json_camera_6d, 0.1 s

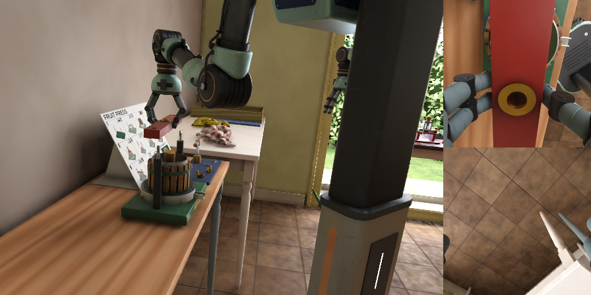R 519 -167 1445, -7 97 25, -83 8 -56, 126, tips 0 -75 146, 12 74 147, -12 74 147. L -172 -75 994, -7 97 24, 99 10 -8, 38, tips 0 28 145, 12 -27 146, -12 -27 146. Base. Camera 1228, 7 -97 -25
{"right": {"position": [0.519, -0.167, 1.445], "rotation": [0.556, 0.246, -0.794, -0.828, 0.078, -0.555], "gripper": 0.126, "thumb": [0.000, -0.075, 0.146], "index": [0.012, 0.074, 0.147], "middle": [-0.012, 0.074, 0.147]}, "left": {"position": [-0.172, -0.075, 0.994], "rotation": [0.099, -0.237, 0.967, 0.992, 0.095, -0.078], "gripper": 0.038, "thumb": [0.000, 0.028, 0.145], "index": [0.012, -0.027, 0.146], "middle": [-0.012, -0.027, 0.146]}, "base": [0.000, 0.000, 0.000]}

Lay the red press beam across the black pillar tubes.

{"right": {"position": [0.519, -0.167, 1.445], "rotation": [0.556, 0.246, -0.794, -0.828, 0.078, -0.555], "gripper": 0.126, "thumb": [0.000, -0.075, 0.146], "index": [0.012, 0.074, 0.147], "middle": [-0.012, 0.074, 0.147]}, "left": {"position": [-0.160, -0.072, 1.017], "rotation": [0.151, -0.230, 0.961, 0.986, 0.108, -0.129], "gripper": 0.023, "thumb": [0.000, 0.002, 0.135], "index": [0.012, -0.006, 0.139], "middle": [-0.012, -0.005, 0.140]}, "base": [0.000, 0.000, 0.000]}
